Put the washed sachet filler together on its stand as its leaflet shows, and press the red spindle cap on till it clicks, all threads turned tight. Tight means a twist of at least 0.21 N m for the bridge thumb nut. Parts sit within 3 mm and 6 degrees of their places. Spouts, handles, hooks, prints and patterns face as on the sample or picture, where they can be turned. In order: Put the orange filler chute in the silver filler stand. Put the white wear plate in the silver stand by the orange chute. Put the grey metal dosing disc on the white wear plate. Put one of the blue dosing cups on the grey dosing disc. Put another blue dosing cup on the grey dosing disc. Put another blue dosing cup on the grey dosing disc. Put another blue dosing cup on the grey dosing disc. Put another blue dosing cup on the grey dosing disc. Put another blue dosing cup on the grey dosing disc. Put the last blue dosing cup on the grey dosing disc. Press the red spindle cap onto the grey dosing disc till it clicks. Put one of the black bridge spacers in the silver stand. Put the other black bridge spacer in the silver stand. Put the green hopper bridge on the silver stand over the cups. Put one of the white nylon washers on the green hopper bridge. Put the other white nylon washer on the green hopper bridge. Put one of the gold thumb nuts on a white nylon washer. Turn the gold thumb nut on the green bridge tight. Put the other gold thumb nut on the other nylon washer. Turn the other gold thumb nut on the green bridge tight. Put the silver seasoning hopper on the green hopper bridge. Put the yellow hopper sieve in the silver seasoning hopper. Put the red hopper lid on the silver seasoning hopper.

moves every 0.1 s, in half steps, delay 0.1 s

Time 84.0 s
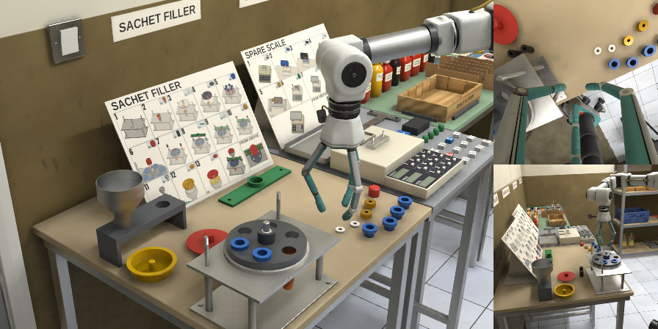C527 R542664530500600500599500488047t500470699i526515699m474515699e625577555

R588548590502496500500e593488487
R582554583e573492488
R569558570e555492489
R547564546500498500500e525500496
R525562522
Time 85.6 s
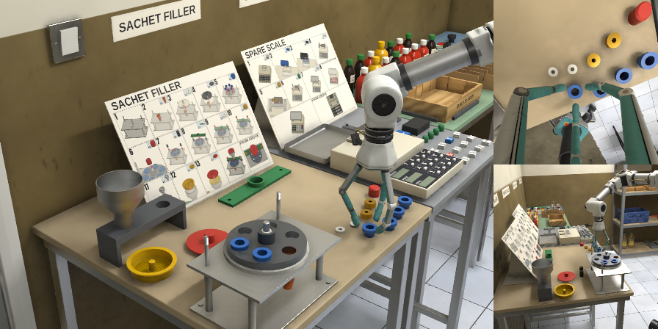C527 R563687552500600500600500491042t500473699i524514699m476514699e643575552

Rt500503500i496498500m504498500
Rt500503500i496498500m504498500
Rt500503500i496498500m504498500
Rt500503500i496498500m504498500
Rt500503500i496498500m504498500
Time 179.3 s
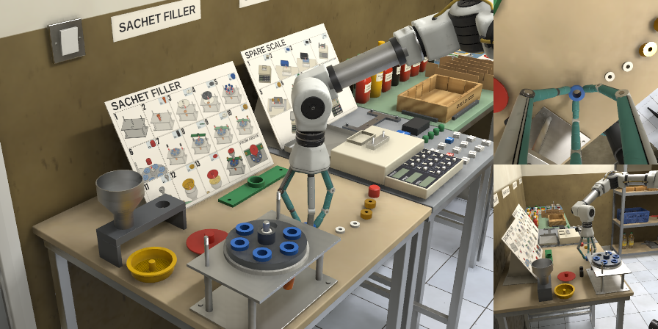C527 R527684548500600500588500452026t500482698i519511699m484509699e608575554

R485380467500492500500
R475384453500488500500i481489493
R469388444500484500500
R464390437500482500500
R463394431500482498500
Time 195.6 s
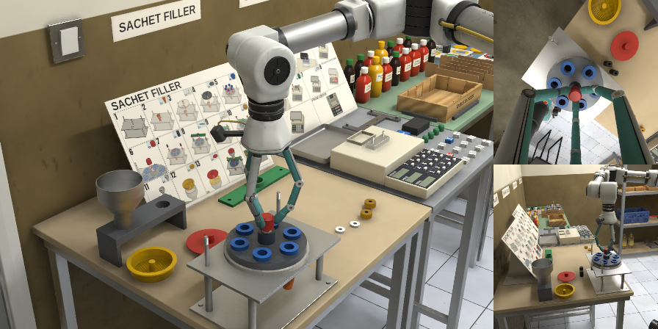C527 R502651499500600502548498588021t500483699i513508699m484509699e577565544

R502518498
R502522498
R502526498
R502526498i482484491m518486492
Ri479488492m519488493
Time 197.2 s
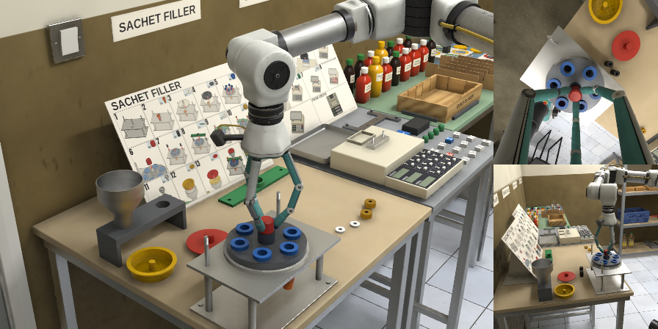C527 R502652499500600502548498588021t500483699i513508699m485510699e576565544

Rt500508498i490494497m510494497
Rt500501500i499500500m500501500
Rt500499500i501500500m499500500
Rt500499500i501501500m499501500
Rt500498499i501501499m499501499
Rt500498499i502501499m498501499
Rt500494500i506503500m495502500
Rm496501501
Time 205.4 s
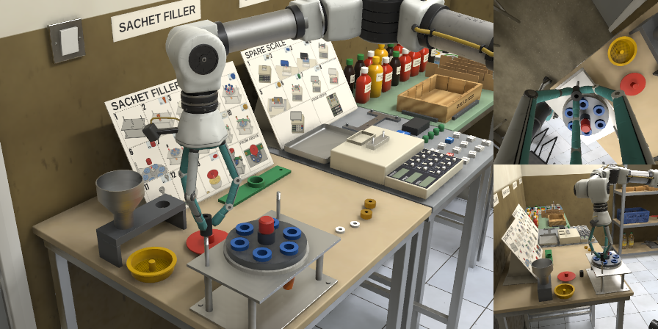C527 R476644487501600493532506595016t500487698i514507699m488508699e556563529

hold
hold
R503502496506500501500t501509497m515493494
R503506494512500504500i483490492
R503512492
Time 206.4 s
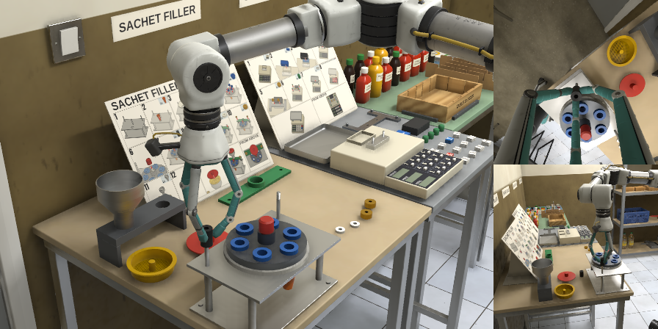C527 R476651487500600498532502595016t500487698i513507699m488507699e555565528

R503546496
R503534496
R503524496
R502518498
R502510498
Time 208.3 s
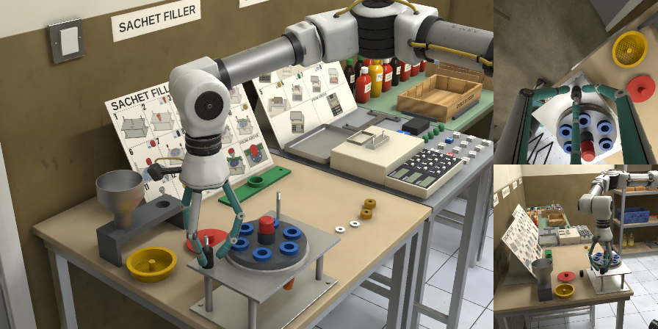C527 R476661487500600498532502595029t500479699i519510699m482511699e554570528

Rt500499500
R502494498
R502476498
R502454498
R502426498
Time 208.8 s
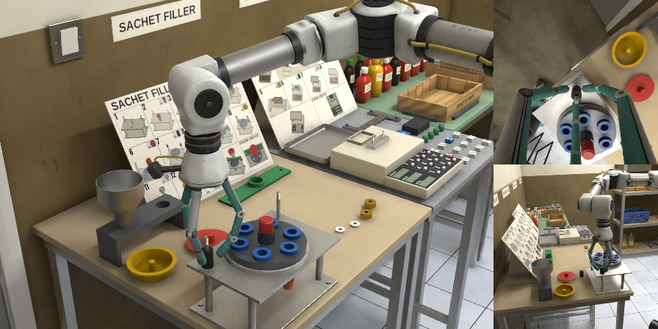C527 R476660487500600498532502595031t500478699i519511699m481511699e554570528

R504414501t500499500
R508426515500498498500t500503499i494497498m505497498
R512450535500496498500t500501500i500500501m500500501e518476513
R518486564499492496500t500502499i496498499m503498499
R524510589497490495500t500499501i503502501m498501501
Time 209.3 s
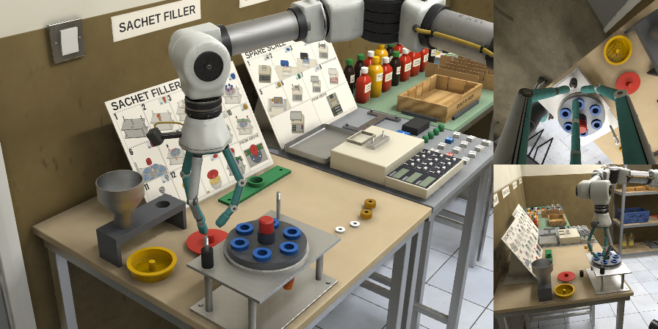C527 R477646491500600498531502595028t500479699i517510699m483510699e556564529

R531534607495488493500i502501500
R532548613495488493500
R532560613495486493500
R531566609495486493500m499501500
R529574604497488493500
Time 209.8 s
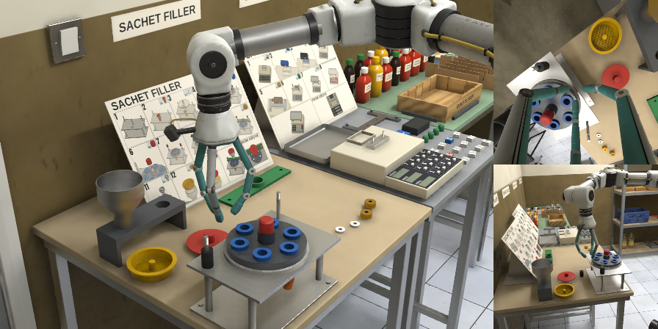C527 R483655513505600494522504597030t500478699i519511699m482510699e565568537

R527580594497490493500
R521586570499492496500
R515588543
R509580518
R508566503
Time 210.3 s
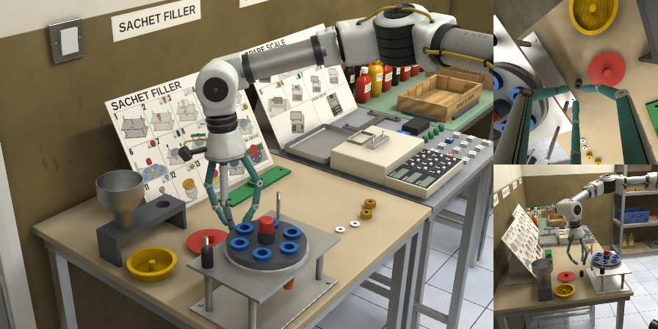C527 R488673530510599492516506599031t500478699i519511699m481511699e567577539

R505540497
hold
hold
R503498496
hold
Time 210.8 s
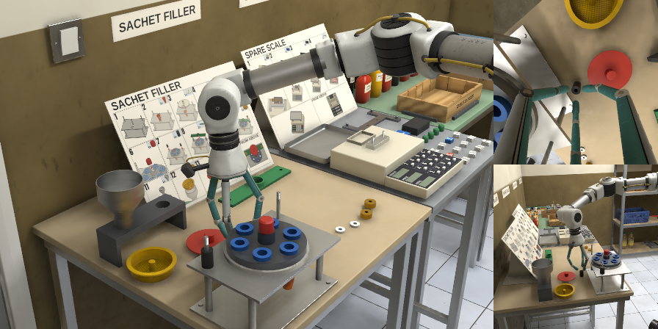C527 R488680530509599493516506599031t500478699i519511699m481511699e567581538

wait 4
R503512496
R503526496t500503500i498499500m502499500e489510492
R505538497t500505500i496498500m504498500
R504538499t500505500i496498500m504498500
R504528499500500500500t500505500i496498500m504498500
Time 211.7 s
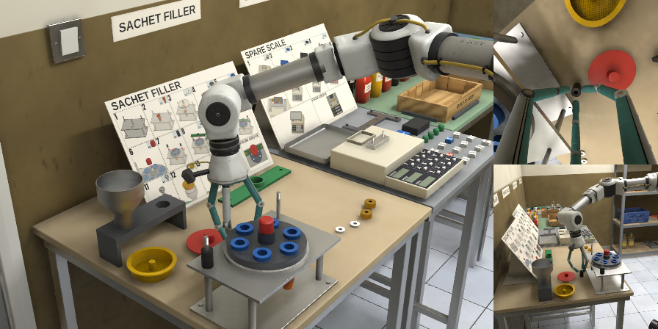C527 R488684530510599493516506599026t500481699i517510699m483510699e566582538

Rt500505500i496498500m504498500
Rt500505500i496498500m504498500
Rt500502499i497498499m503498499
Rt500506497i492494496m509494496
Rt500511496i486491494m515491494
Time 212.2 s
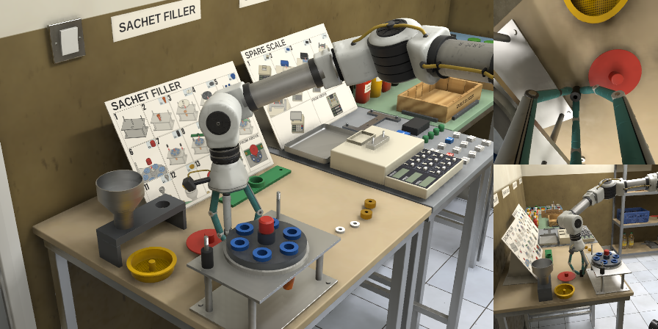C527 R489688530510599493516506599018t500486700i513508700m486509700e566584537

Rt500512496i485491494m515491494
Ri486492495
R502486498
R500466500i487491495
R498442502
R496426501
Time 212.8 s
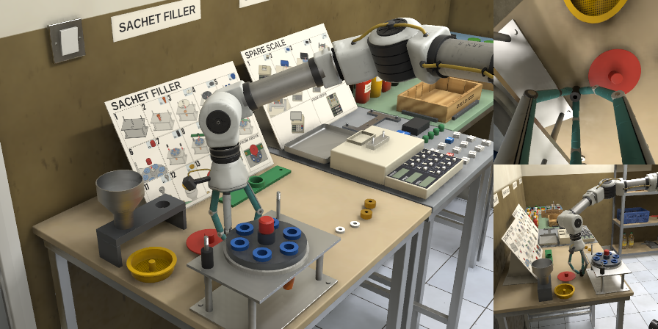C527 R489686530510599493516506599016t500486699i512508699m487508699e566583537

R498414502
R498400500
R509388497
R523380494
R546384491
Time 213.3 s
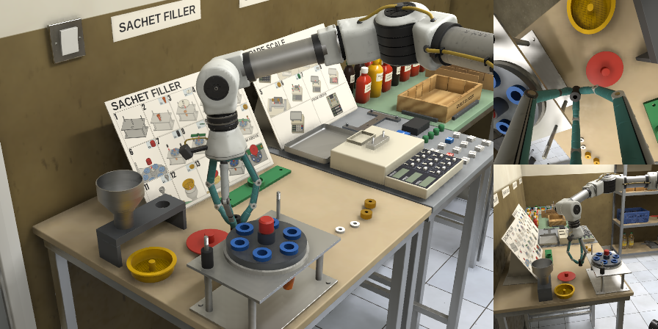C527 R488668531509599493516506599016t500486699i512507699m487508699e568575540

R567392489
R579402487
R584408486e572466530
R576424484
R563448486
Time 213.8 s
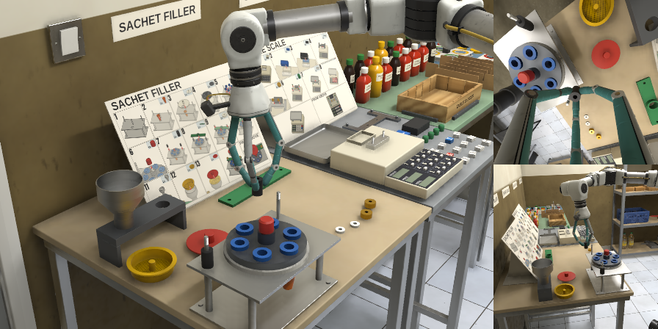C527 R501646529509599493516506599016t500486699i512507699m487508699e582567547

R544482489
R525514494m513490494
R513528496
R507522497
R503508496
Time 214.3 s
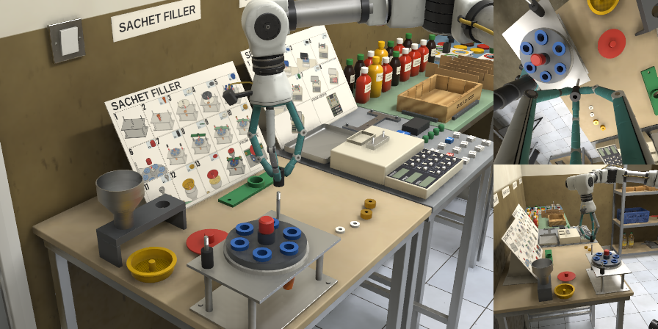C527 R510643527509599493516506599016t500486699i512507699m487508699e590566549

hold
hold
hold
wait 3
R500502498502500502500
R500506498501500504500
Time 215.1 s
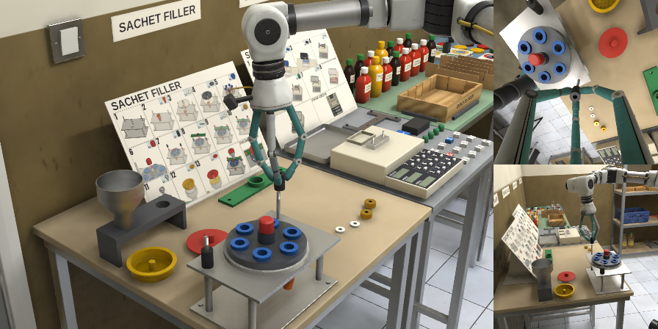C527 R510644527510599492516506599016t500486699i512507699m487508699e590566549

R500512498
R501518496
R501530496500500502500
R501544496
R502552498
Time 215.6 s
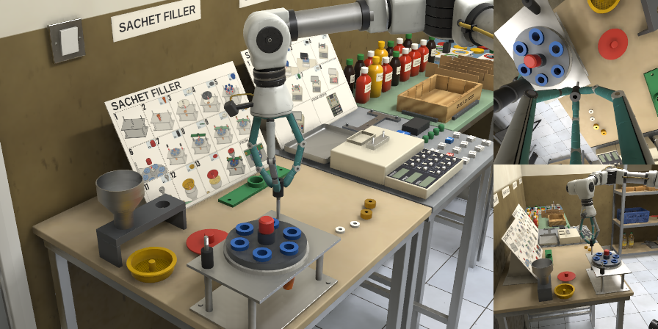C527 R509649527508599493516506599016t500486699i512507699m487508699e590567550

R502556498
R502548498
R503536496
R503524496
R503518496
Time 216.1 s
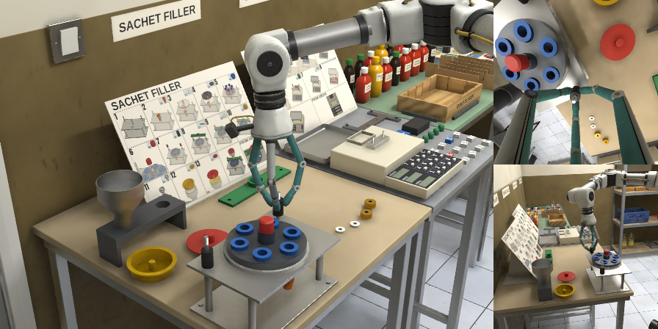C527 R509659527507599493516506599016t500486699i512507699m487507699e590571550

Ri488490495
R500504498
hold
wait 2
Rt500506498i493496498m507495498
Rt500500501i500500501m501500500
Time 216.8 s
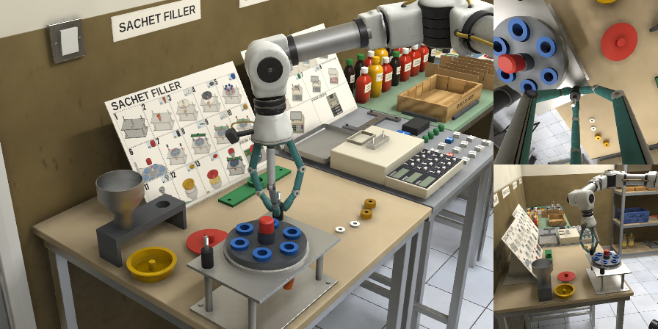C527 R509661527507599493516506599018t500485700i513508700m486508699e590572550

Rt500499500i501500500m499500500
Rt500499500i501500500m499501500
Rt500498499i502501499m498501499
Rt500497500i503501500m498501500
Rt500495500i504503500m496502500
R503496496i504502500
Rt500497500i503502500
hold
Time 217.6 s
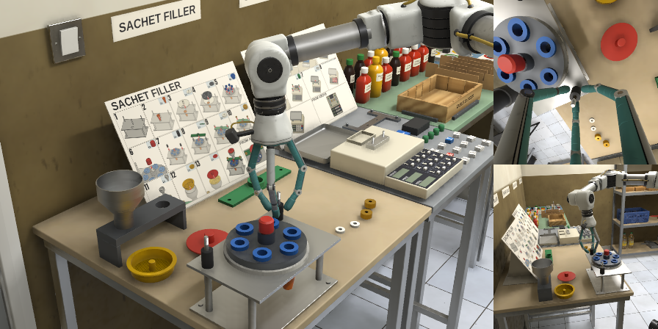C527 R509662527507599493516506599029t500479699i518510699m482511699e590572550

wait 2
R502488498
R502470498
R502446498e506482501
R503424496e508476501
R503418496e506476501
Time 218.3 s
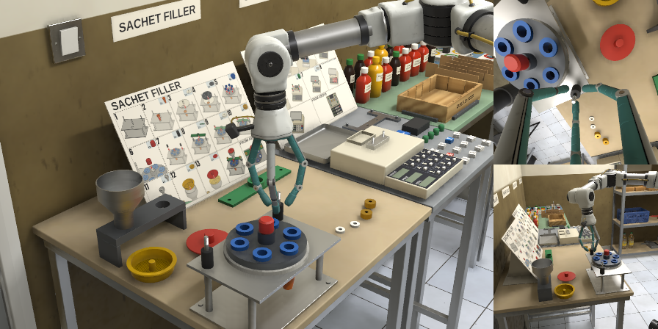C527 R509658528507599493516506599031t500478699i519511699m481511699e590571550

R503426496e500478498
R503446496e498484498
Re502496500
hold
hold
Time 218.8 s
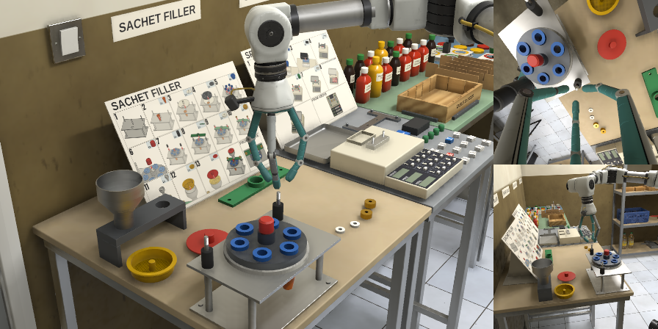C527 R509645527507599493516506599031t500478699i519511699m481511699e591566550

hold
R500498498
B501500500
B509499500
B524498500
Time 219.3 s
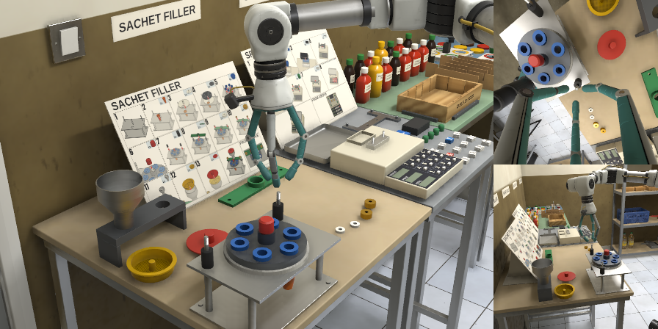C527 R509644527507599493516506599031t500478699i519511699m481511699e591566550

B540496500
R494502501 B550496501
B551495501
B545496501
B531497500
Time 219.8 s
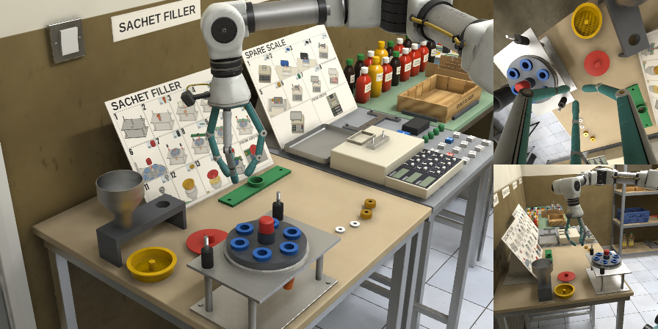C527 R487645533508599493516506599031t500478699i520511699m481511699e571566555

B514499500
hold
hold
hold
hold
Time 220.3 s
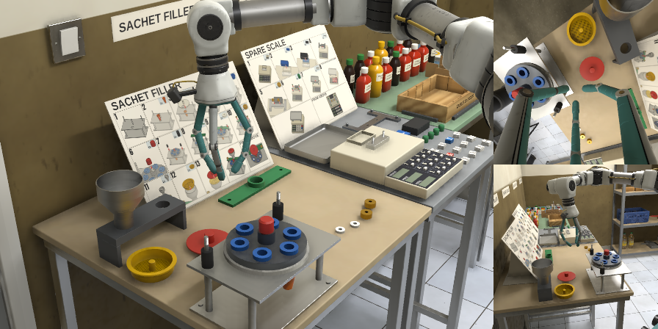C527 R482644534507599493516506599031t500478699i520511699m481511699e564566557

hold
hold
hold
hold
hold
R503482505t500494500i505503500m494503500
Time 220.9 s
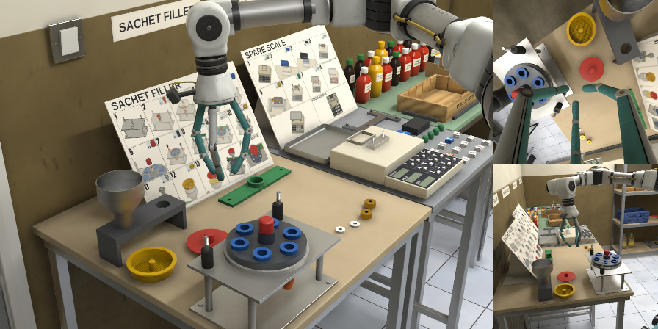C527 R482644535507599493516506599031t500478699i520511699m481511699e564566557

R508472515t500488500i510506500m489506500
R512480538502500502500t500488500i510506500m490506500
R518504564
R524530587504500503500t500498500
R529546604504500503500
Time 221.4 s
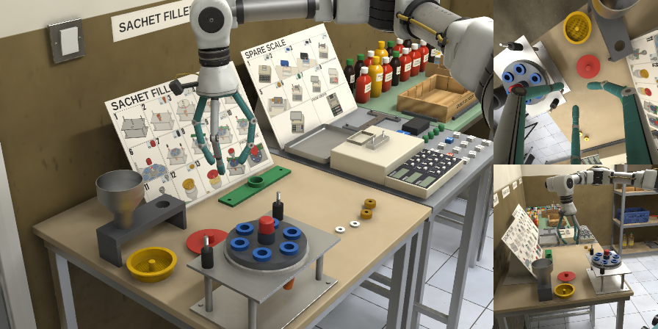C527 R483642540507600493515506599057t500465699i530517699m470517699e567566558

R530552610
R532554615504500503500
R530554612503500505500
R530554612505500505500
R530554612e515514505
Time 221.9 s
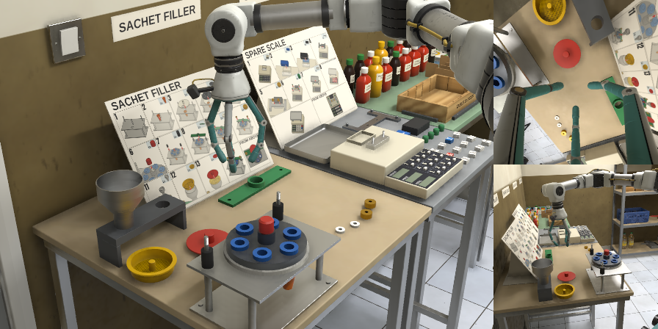C527 R489653564505600495515504599058t500464699i531517699m470517699e574571560

R532554613506500503500e506512501
R532554613506500503500
R530554612505500505500
R530554612
R530554610505500505500
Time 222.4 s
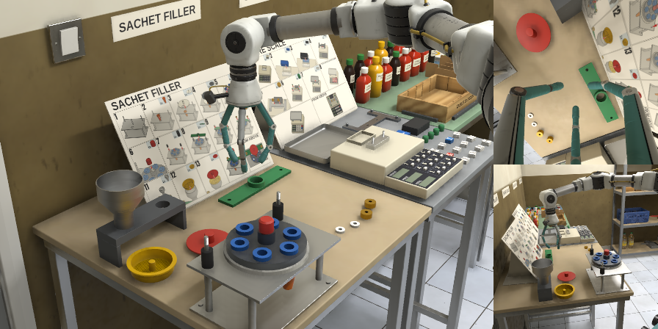C527 R495666589503600497515502599058t500464699i531517699m470517699e576574561

R528558602
R524564585
R515566555504500503500
R508562526
R505542505
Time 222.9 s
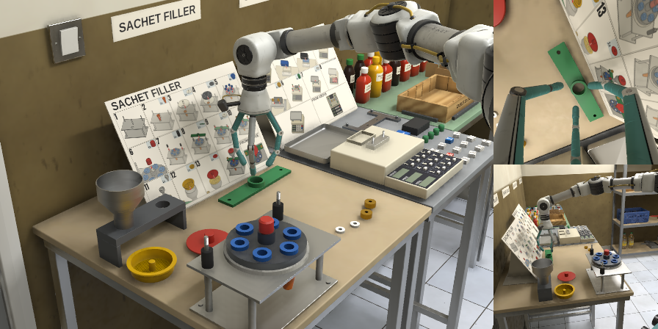C527 R500679610501600499515501599058t500464699i531517699m470517699e570581559

hold
hold
hold
hold
R503506496
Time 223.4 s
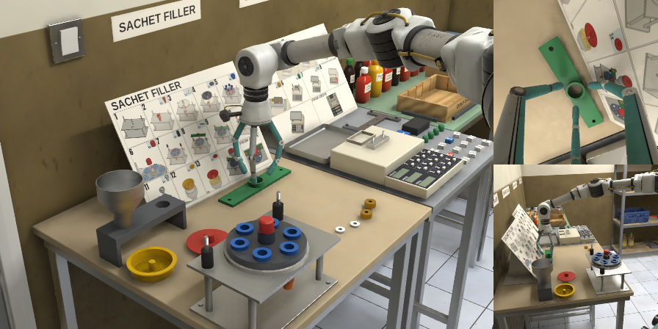C527 R500685611500600500515500599058t500464699i531517699m470517699e569584559

R505514497t500503500i498499500m502499500
R505522497t500505500i496498500m504498500
R505522497t500505500
R505516495t500505500i496498500m504498500
Rt500505500i496498500m503498500
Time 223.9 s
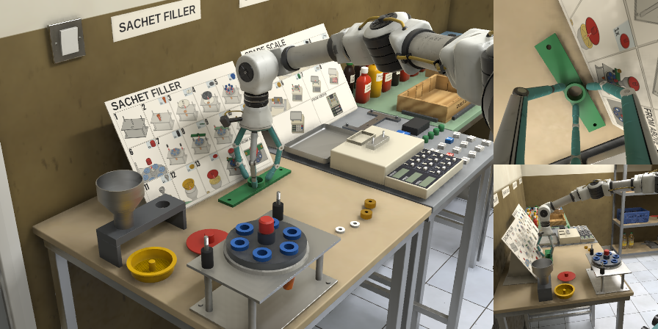C527 R501689612500600500515500599049t500470699i527516699m473516699e568586558

Rt500505500i496498500m503498500
Rt500499500i496498500m503498500
Ri501500500m503498501
Ri501500500m503498501
Rt500502500i498499500m501500500
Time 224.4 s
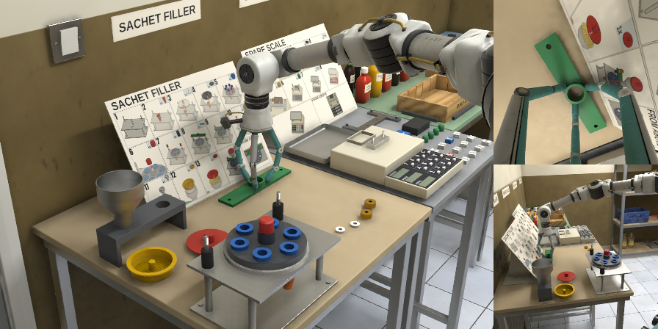C527 R501689611500600500515500599044t500470699i525514700m477512699e567586558

Rt500510498i487493497m510495497
R503486496t500519495i477487492m519489493
R503460496t500523493i471482489m526485490
R503430494t500521493
R502402488
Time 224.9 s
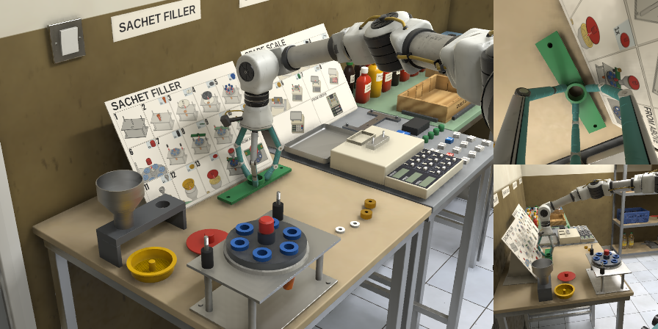C527 R501687612500600500515500599038t500474699i523515699m480511698e568585558

R501398468t500520494i473481489
R498412437e541458511
R495432406
R495446384
R495450373
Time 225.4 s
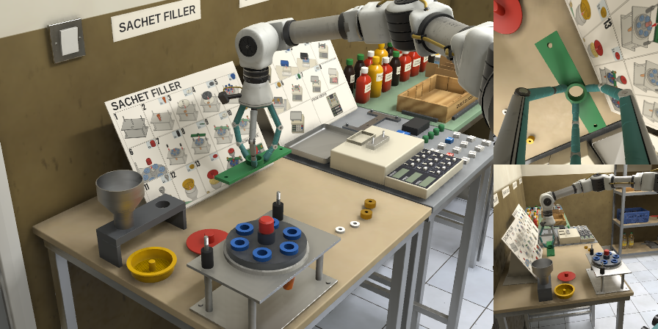C527 R500669598500600501515500599038t500474698i523515699m480511698e580575561

R495452369i473480489m526487490
R493452369
R493454369
R493454369
R493454371
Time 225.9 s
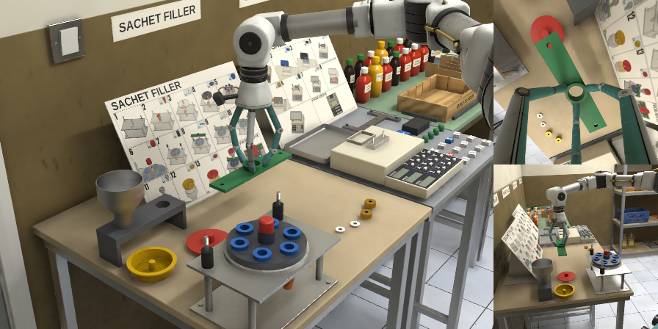C527 R498660574500600501515499599038t500474698i523515699m481512698e586574562

R493454371
R493454371e484486497
R493454369m524485490e478484496
R491454369e470480495
R491456369
